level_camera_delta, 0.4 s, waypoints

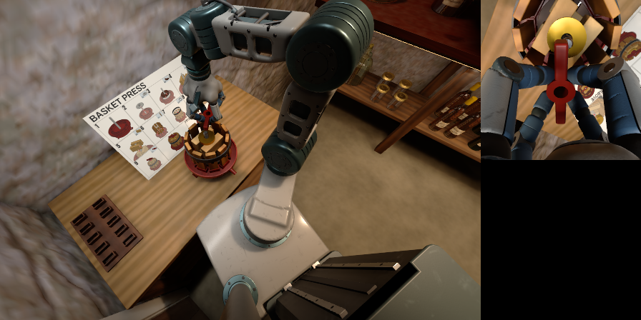R -106 505 441, 0 100 1, -64 -1 77, 26, tips 0 -22 156, 22 0 156, 0 23 157, -23 0 157. Base. Camera 738, 0 88 47, 100 0 0

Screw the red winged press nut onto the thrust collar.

R488507458499494500485t500519490i469500481m500468480r532500481 B500500500
